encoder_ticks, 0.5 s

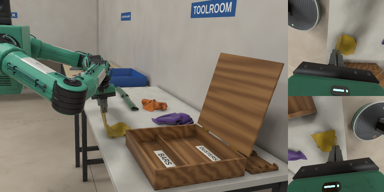R joints 66 50 -73 123 73 -85 -22, 492 -167 989, 11 17 -98, -99 -3 -12, 3. L joints 73 16 -82 109 68 -88 0, 487 -61 993, 12 -17 -98, 99 2 11, 4. Torso joints 704. Base. Camera 309 -1423 1378, 28 93 -24, 96 -28 4
2798,2612,1215,3450,2878,1079,1801,3,2873,2233,1119,3289,2824,1043,2053,4,704,0,0,2048

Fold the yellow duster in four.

2830,2553,1228,3305,3021,1009,1718,1,2871,2220,1167,3167,2958,1021,1974,6,703,0,0,2048
